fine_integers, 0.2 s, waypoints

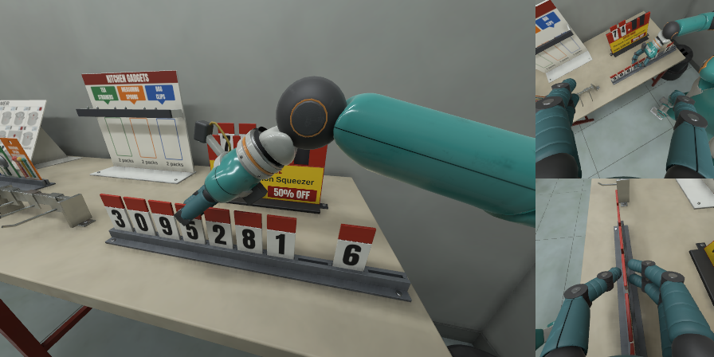R 460 99 890, 27 71 -65, 94 -35 1, 9, tips 0 -13 146, 12 12 147, -12 13 147. L 293 319 1282, 50 -41 -76, -74 -66 -13, 126, tips 0 75 145, 12 -74 147, -12 -74 147. Base. Head -5 23. Camera 200 -7 1054, 92 -7 -39, -8 -100 0
45960,9910,89047,-20372,-14232,-9518,878,0,-1320,14569,1152,1232,14702,-1151,1304,14679,29272,31868,128221,25259,-12037,10016,12610,0,7511,14546,1152,-7409,14653,-1151,-7409,14653,0,0,0,-799,4000

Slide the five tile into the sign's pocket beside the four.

45936,9906,89047,-20369,-14235,-9522,0,0,-820,14569,1152,632,14702,-1152,804,14679,29270,31866,128211,25260,-12038,10012,12610,0,7515,14544,1152,-7410,14652,-1151,-7410,14652,-5,-5,0,-795,3999
